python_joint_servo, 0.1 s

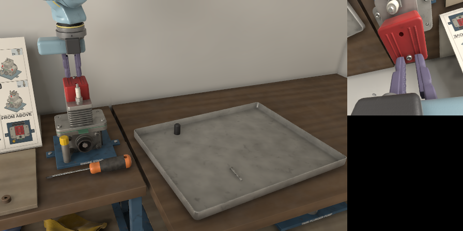R joints 4 36 -28 79 -6 82 127, 595 -199 210, 0 0 -100, 6 100 0, 15. Torso joints 480. Base. Camera -201 -146 507, 81 -33 -48, -36 -93 3
arm.servo_j([0.065, 0.626, -0.488, 1.373, -0.113, 1.438, 2.212])
arm.gripper.move(0.015)
torso.move(0.480)
base.move(0.000, 0.000, 0.000)

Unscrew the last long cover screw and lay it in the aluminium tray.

arm.servo_j([0.066, 0.626, -0.486, 1.382, -0.106, 1.423, 2.210])
